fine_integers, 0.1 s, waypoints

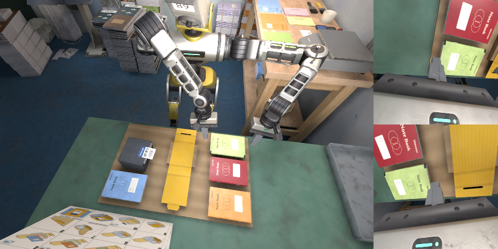R 404 90 88, 21 15 -97, -1 -99 -16, 0. L 419 304 86, 20 -18 -96, -9 -98 17, 0. Base. Camera 847 43 790, -58 -5 -81, -9 100 0
40447,8963,8780,-29687,399,-3093,0,41927,30424,8623,29441,-1071,3090,0,0,0,0

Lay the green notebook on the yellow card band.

40448,9013,8228,-29637,481,-3162,0,41878,30368,8431,29459,-1208,3099,36,29,-6,2
